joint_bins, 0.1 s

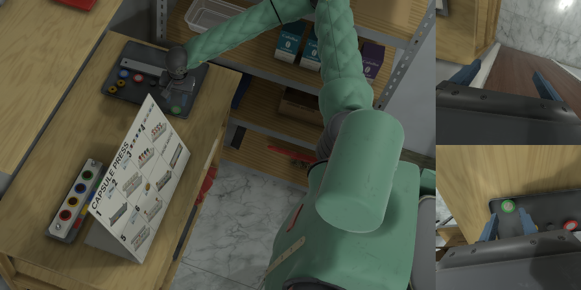R joints 93 79 -123 109 -100 61 -63, 601 -574 67, 0 0 -100, 100 8 0, 44. L joints 68 38 -68 85 -108 96 -137, 888 231 208, 0 0 -100, 0 100 0, 110. Torso joints 769. Base. Camera 287 568 1635, 7 -54 -84, -96 -27 10

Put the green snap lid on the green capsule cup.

125 126 128 126 127 125 129 101 128 128 128 128 128 128 128 255 128 128 128 128
